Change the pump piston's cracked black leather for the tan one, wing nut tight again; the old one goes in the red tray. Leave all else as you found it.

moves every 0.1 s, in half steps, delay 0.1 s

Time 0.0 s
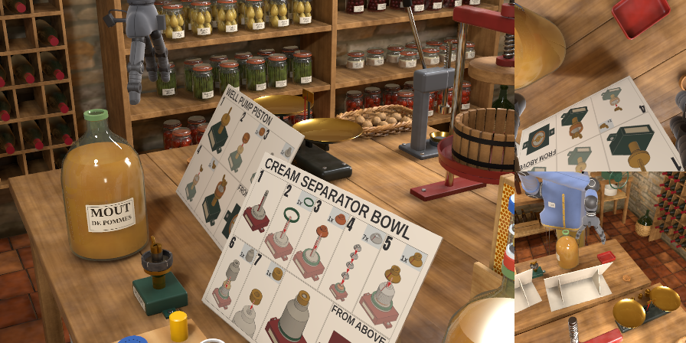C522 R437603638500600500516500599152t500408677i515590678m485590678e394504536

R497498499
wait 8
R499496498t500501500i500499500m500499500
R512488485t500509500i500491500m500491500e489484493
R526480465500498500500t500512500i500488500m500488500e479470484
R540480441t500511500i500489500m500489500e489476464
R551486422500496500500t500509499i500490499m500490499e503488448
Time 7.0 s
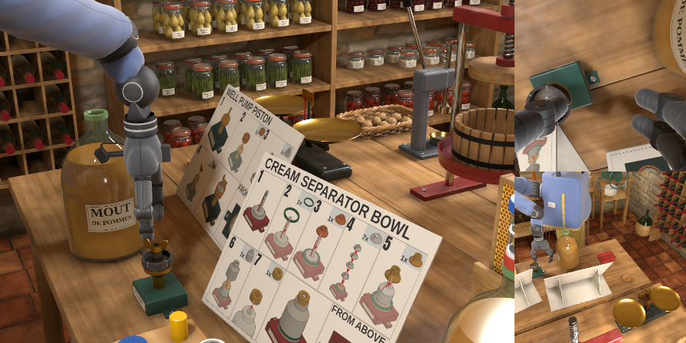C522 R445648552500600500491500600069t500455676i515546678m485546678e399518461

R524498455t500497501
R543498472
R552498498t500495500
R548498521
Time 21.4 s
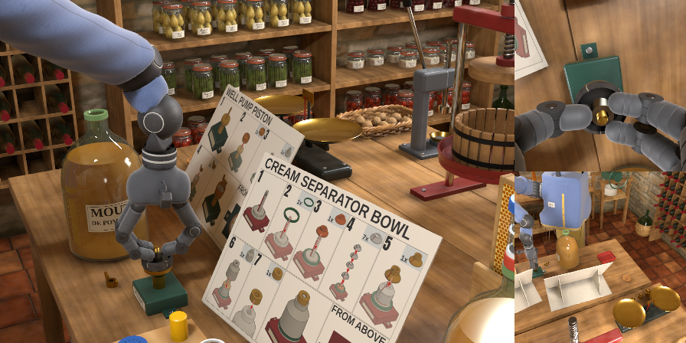C522 R452656539491600498403491477013t500481658i515516660m485516660e400518462

Ri500501500m500495500
Ri500502500m500494500
Rt500502500i500498499m500499499
Rt500505499i500495498m500498498
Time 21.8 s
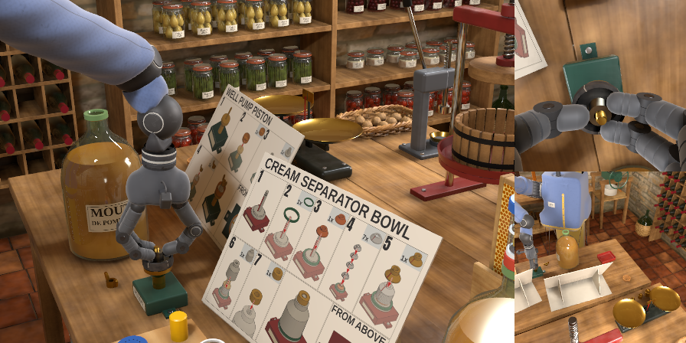C522 R452656539491600498403491477012t500478658i515515660m485511661e400518462

Rt500508497i500493497m500497496
Rt500505498i500496498m500497497
R499496503t500505498i500495498m500496498
R499482503
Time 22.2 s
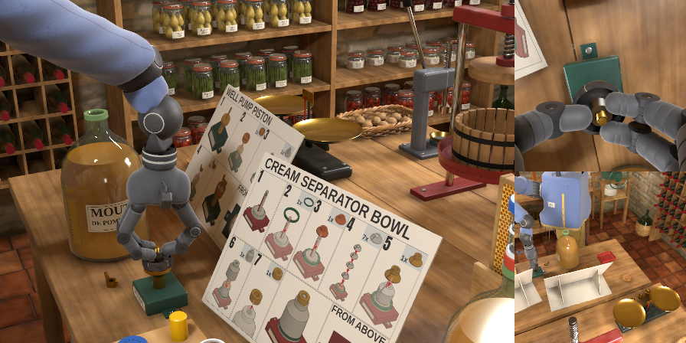C522 R452656539491600498403491477009t500481658i515514660m485511659e400518462

R499466503
R499456503e484476504
R499456503i500494497
R499456503t500505498
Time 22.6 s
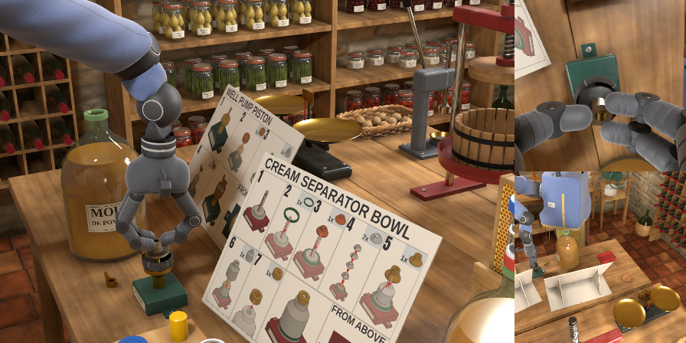C522 R452650539491600498403491477009t500481658i515514660m485511660e397514462

R500458506500502500500t500506498i500493497m500495498
R506464530498508501500t500507497
R514476557498514501500
R521498588499524503500i500493496m500494497
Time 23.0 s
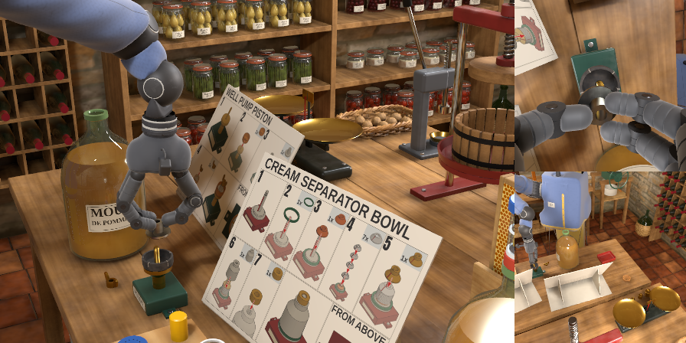C522 R454642545491600499402491483009t500481658i515513661m485511660e397511467

R526520601499534503500e549540572
R522554592499540503500e554560561
R516582573501544502500e557580539
R508600546500540500500
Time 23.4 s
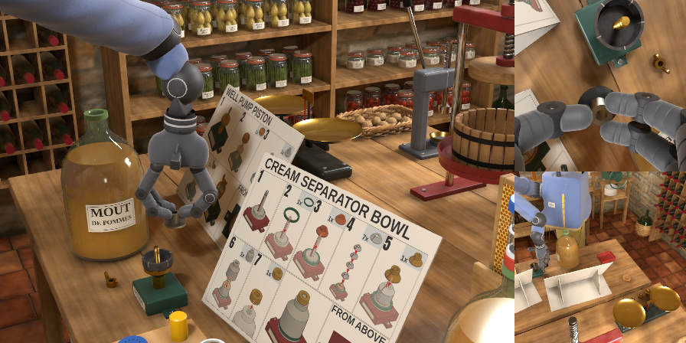C522 R459653564488599501401488512009t500481658i515513661m485511660e408523480

R505604526502534499500
R500588513502526499500
R498566505502516499500
R497542503
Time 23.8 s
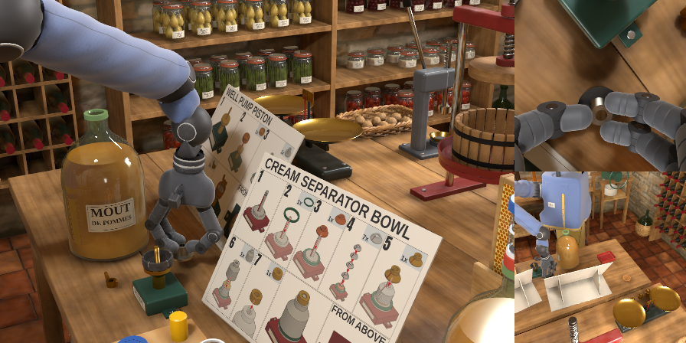C522 R460672568488599504406487531009t500481658i515513661m485511660e416539480

R496528501499502498500
R498512501
R498502501500500500500
hold
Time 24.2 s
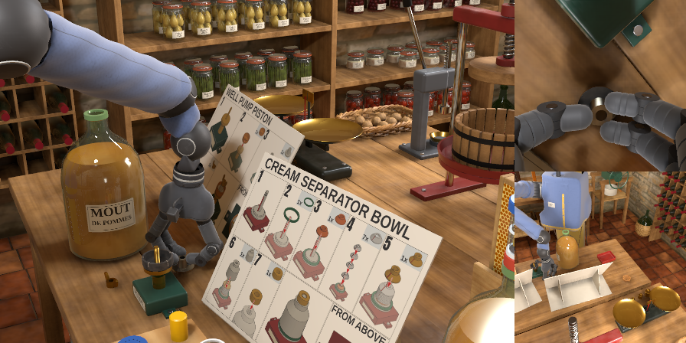C522 R460676568488599504406488532009t500481658i515513660m485511660e417542480

hold
Rt500505498i500494497m500496498
Rt500502499i500498499m500499499
Rt500499500i500501500m500501500
Rt500498500i500502500m500502500
Rt500496500i500504500m500504500
Rt500495500i500505500m500505500
Rt500492500i500510499m500514499
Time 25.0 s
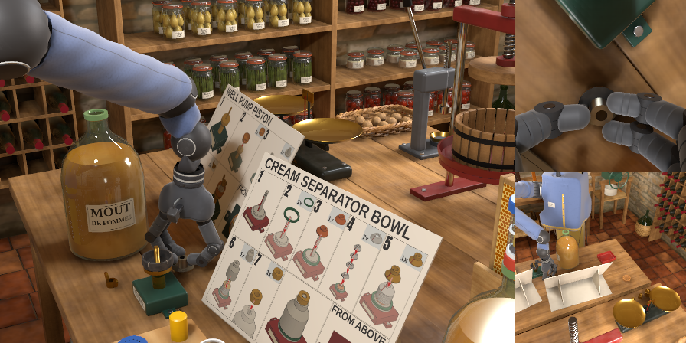C522 R460676568488599504406488532014t500478658i515516661m485514660e417542480

Rt500496501m500511500
Rt500499500i500505500m500507500
hold
R499496503t500501500
R499480503e497490503
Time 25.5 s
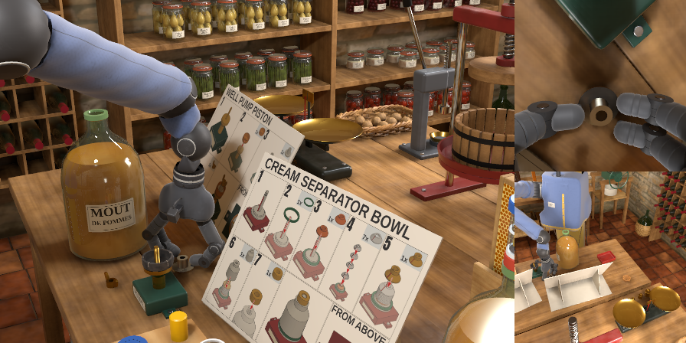C522 R460676568488599504406488532028t500474658i515525660m485525660e417542480

R498456501500502500500e489472500
R497424497499508496500
R495400487498518494500
R488392462497526492500
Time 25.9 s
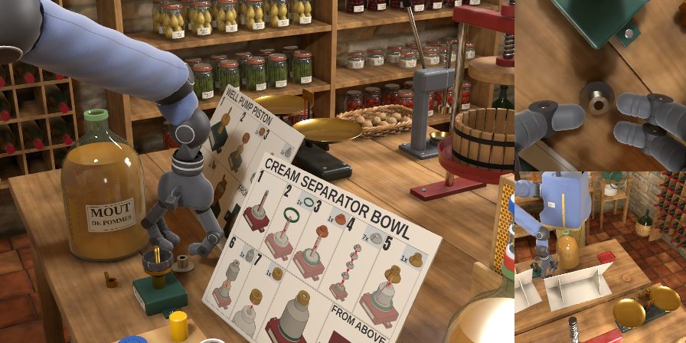C522 R459664567490599504407489536028t500474659i515524660m485525660e412532477

R480398433495532491500e452440430
R472432406493534492500e449454418
R470466394494532494500e453476411
R475494411494522496500
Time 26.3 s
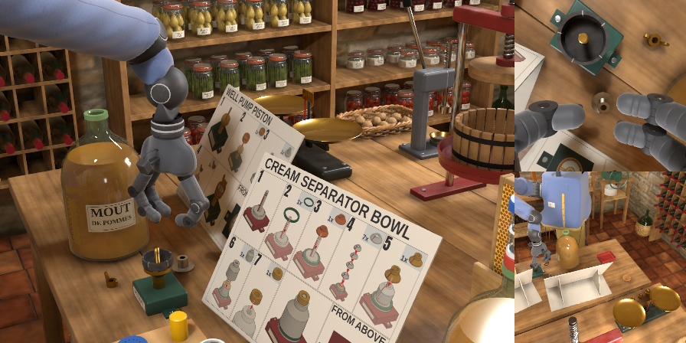C522 R456647553497600502417496555028t500474659i515524660m485525660e403522463

R484504438495512498500
R492506471
R496502495498502501500
hold
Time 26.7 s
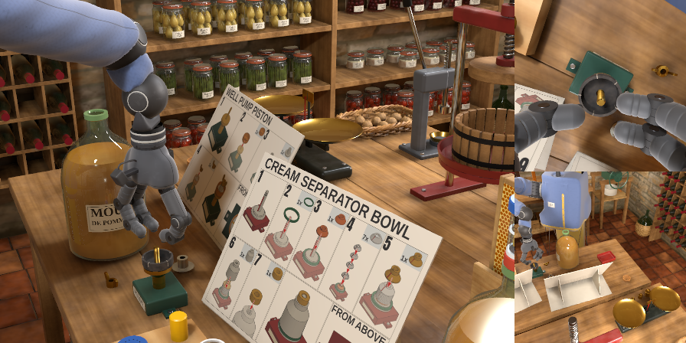C522 R452647538500600500423500564028t500474659i515524660m485525660e398522451

hold
R498498501
hold
R498498501
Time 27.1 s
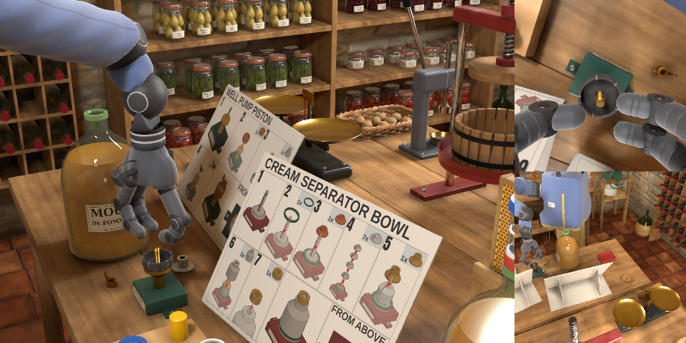C522 R452647538500600500424500565028t500474659i515524660m485525660e398522452

R498498501
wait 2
Rt500497503i500503503m500502503
Rt500489511i500516513m500516513
Rt500461520i500540519m500540519
Rt500448517i500551516m500551516
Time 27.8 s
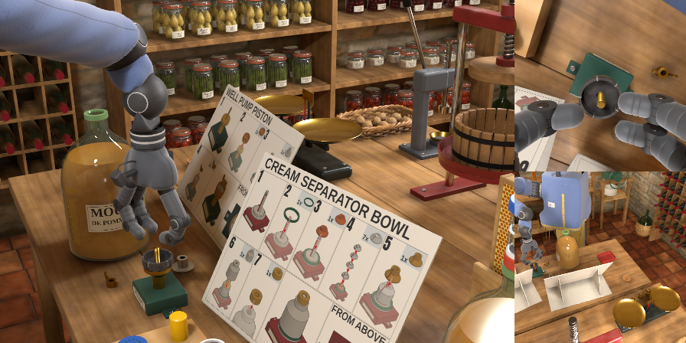C522 R452647538500600500424500565036t500471662i515529665m485529665e398522451

Rt500452507i500545506m500545506
hold
Rt500484497i500515497m500515497
Rt500492498i500508498m500508498
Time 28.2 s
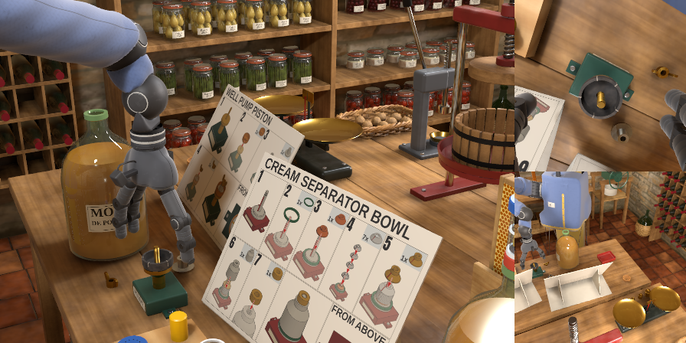C522 R452647538500600500424500565147t500414678i515584680m485584680e398522451

hold
hold
R499502503t500508500i500492500m500491500
R499506503t500512500i500488500m500488500
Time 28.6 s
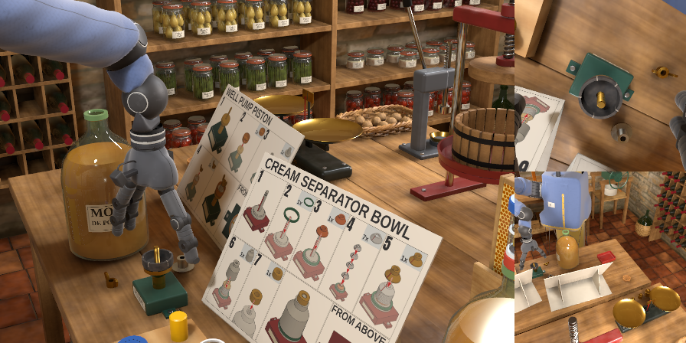C522 R452647538500600500424500565152t500408677i515590678m485590678e398522451

R499508503t500511500i500489500m500489500
R497510503t500509499i500490499m500489499
R496510501t500507500i500489500m500489500
R498508501t500507500i500489500m500489500
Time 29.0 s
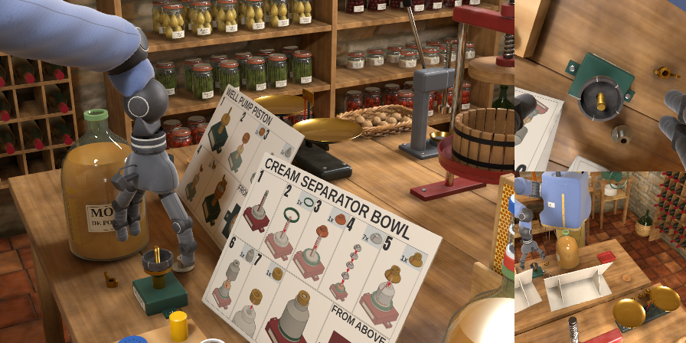C522 R452649538500600500424500565133t500421677i515576678m485576678e398523452

R499506503t500506500i500488500m500488500
R499506503t500507500i500489500m500488500
R499506503t500507500i500489500m500488500
R499506503t500508500i500488500m500488500
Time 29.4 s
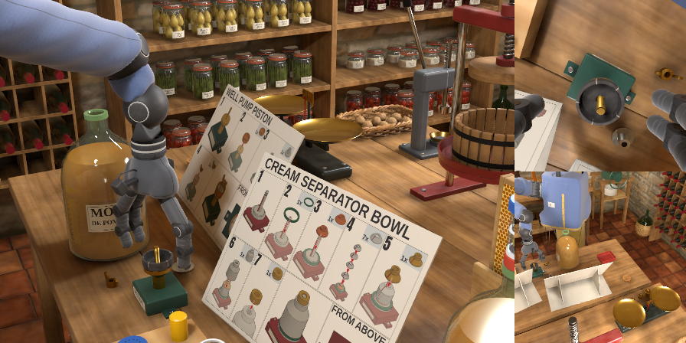C522 R452651538500600500424500565110t500430677i515562678m485562678e399525451

R499504503t500509500i500488500m500488500
R499504503t500509500i500488500m500488500
R498506501t500509500i500489500m500495500
R496506501t500509500i500495500m500495500
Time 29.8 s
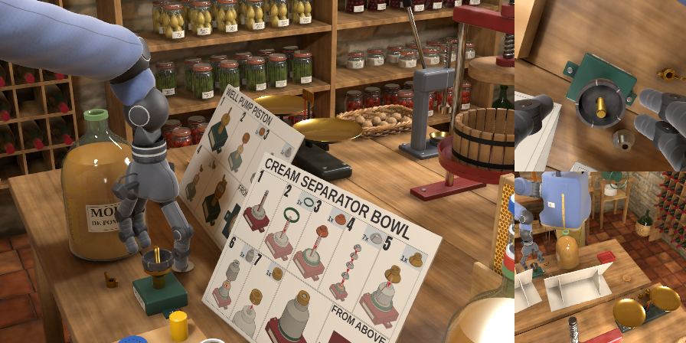C522 R452653538500600500424500565083t500441677i515547678m485546678e400526451

R497504503t500509500i500496500m500496500
R499504503t500511500
R499504503t500500499i500498500m500498500
R499504503t500503499i500495499m500495499
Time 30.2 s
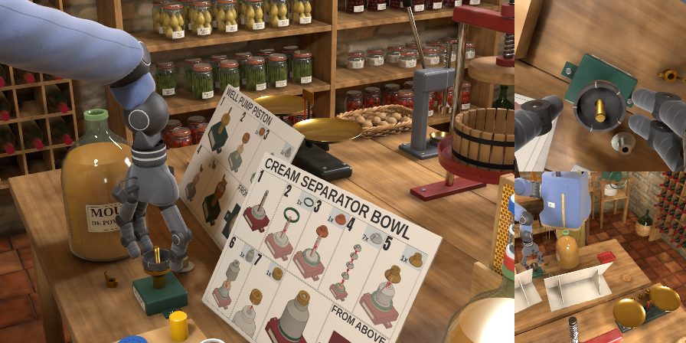C522 R452655538500600500424500565068t500452677i515542678m485542678e401527451

Ri500499500m500499500
Rt500506500i500497500m500497500
Rt500503500i500502500m500502500
Ri500500499m500499500
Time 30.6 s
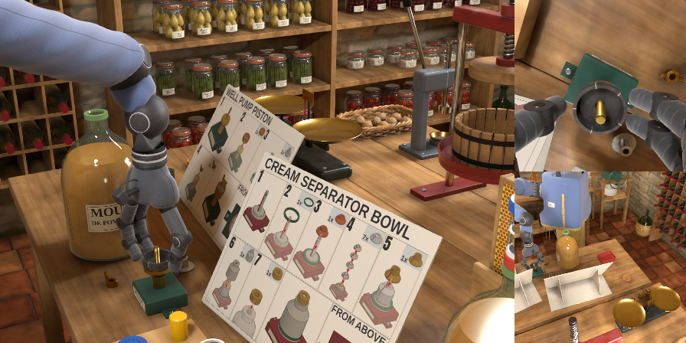C522 R452656538500600500424500565064t500453676i515540678m485540678e401527451

Rt500503500i500496500m500496500
Rt500505500
Rm500495500
Rt500505500i500495500m500495500
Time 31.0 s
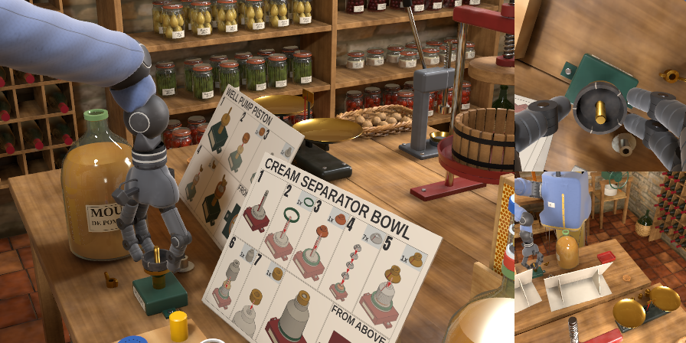C522 R452656538500600500424500565055t500459676i515536678m485536678e401527451

Rt500505500i500495500m500495500
Rt500501500i500495500m500500501
Ri500499500m500499500
Rt500504499i500497499m500496499
Rt500509498i500495498m500493498
Rt500511498i500493498m500492498
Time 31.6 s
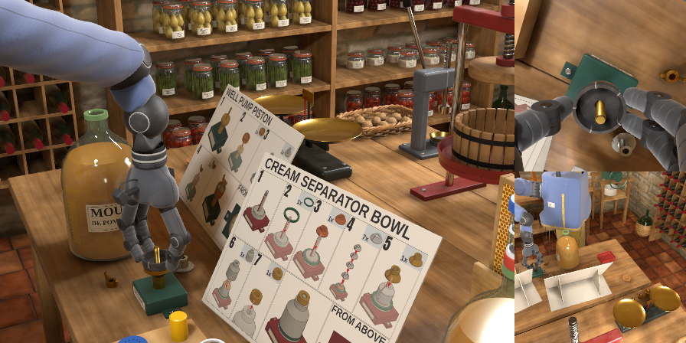C522 R452656538500600500424500565051t500460676i515533678m485534678e401527451

R498494501
R498480501i500493499m500492498e494488500
R499464503e489480500
R499456503e487478498
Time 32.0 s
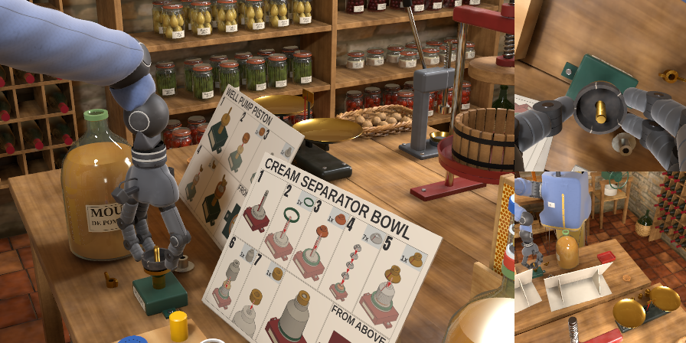C522 R452653538500600500424500564049t500462676i515533678m485534678e399524451

R499456503
R499456503
R499452503
R501432504
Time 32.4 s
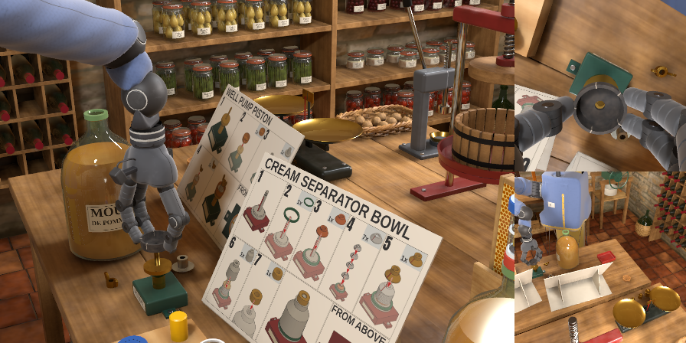C522 R452645538500600500424500565049t500462676i515533678m485534678e397521451

R505408507e474454509
R516390520e473444527
R531386533e483448547
R552412556e506466575
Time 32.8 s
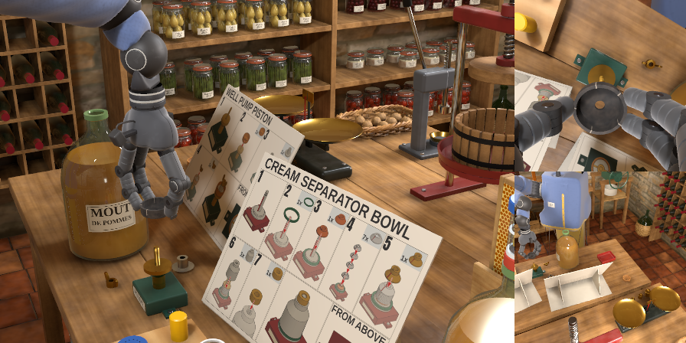C522 R454626540500600500424500565049t500462676i515533678m485534678e391511454

R571444572e526484595
R565476568e531500587
R545492550e524508561
R521498524e515508529
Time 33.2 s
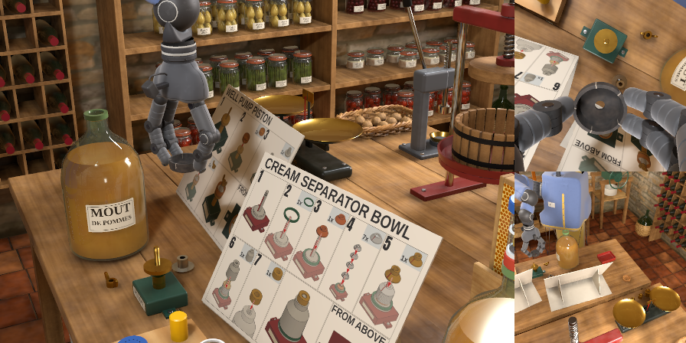C522 R468613554499600500424499564049t500462676i515533678m485534678e395506474

R505498507e507504508
hold
hold
hold
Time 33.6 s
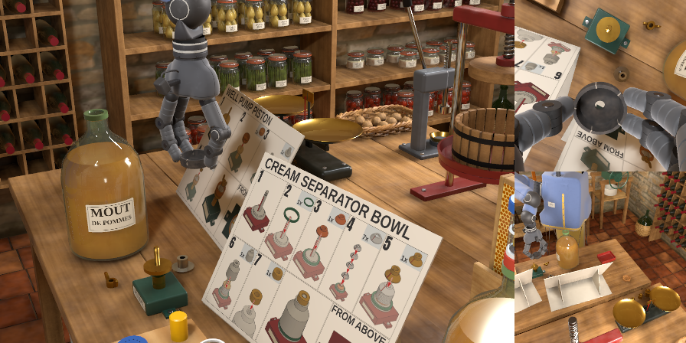C522 R470613555500600500424500565049t500462676i515533678m485534678e396506475

hold
hold
R498498505
hold
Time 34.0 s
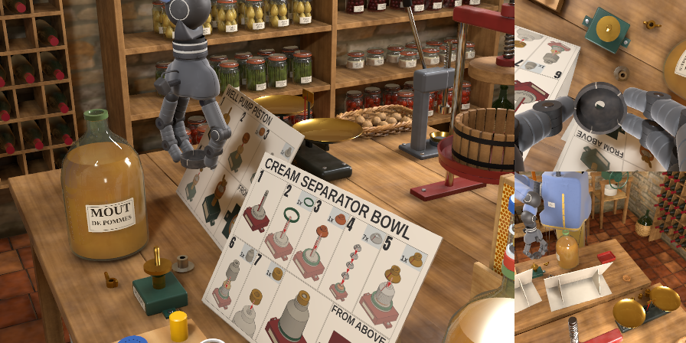C522 R470613556500600500424500564049t500462676i515533678m485534678e396506476

hold
hold
B499503503
B495512511
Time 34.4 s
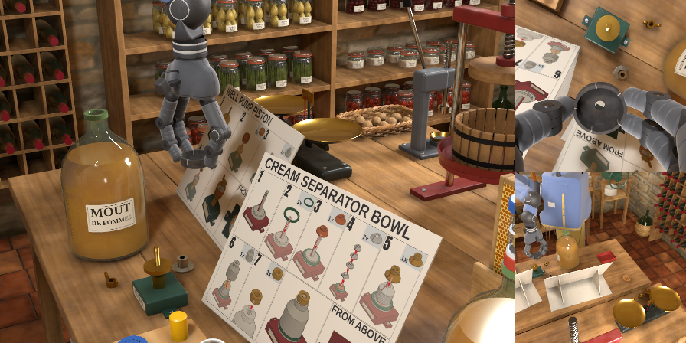C522 R470613557500600500423500564049t500462676i515533678m485534678e396506477

B489523523
B483534534
B478544544
B474550550
